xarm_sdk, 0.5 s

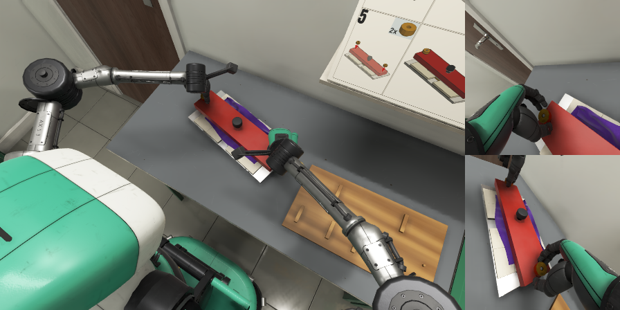R 531 -109 68, -1 -2 -100, 89 45 -2, 32, tips 15 24 124, 23 70 125, 6 70 125, -10 40 65, -22 39 60. L 617 196 71, 1 0 -100, -64 -77 0, 33, tips 15 -23 124, 24 -71 125, 6 -71 126, -10 -40 66, -21 -39 59. Base. Camera 205 -245 783, 33 31 -89, 52 -85 -10
right.set_servo_cartesian([531.2, -109.1, 68.2, -179.1, 0.6, 116.7])
right.set_gripper_position(280)
right.move_thumb(14.9, 23.6, 124.4)
right.move_index(23.5, 70.1, 125.0)
right.move_middle(6.4, 70.3, 125.1)
right.move_ring(-10.2, 40.4, 65.3)
right.move_little(-21.6, 39.4, 59.5)
left.set_servo_cartesian([616.8, 196.2, 70.6, -179.8, -0.6, -39.8])
left.set_gripper_position(291)
left.move_thumb(14.9, -22.9, 124.5)
left.move_index(23.9, -70.6, 125.3)
left.move_middle(6.3, -70.8, 125.6)
left.move_ring(-9.8, -40.4, 66.1)
left.move_little(-21.0, -38.8, 59.3)
base.move(0.0, 0.0, 0.0)

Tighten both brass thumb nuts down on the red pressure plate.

right.set_servo_cartesian([534.4, -108.8, 68.6, -179.7, -0.1, 160.0])
right.set_gripper_position(276)
right.move_thumb(14.7, 23.5, 124.4)
right.move_index(23.5, 69.7, 125.0)
right.move_middle(6.4, 70.7, 125.1)
right.move_ring(-10.2, 40.1, 65.7)
right.move_little(-21.4, 39.5, 59.8)
left.set_servo_cartesian([615.6, 198.1, 69.0, -180.2, 0.3, 5.0])
left.set_gripper_position(297)
left.move_thumb(15.0, -22.7, 124.5)
left.move_index(23.5, -71.1, 125.1)
left.move_little(-20.6, -38.9, 59.5)
base.move(-0.1, 0.0, 0.0)
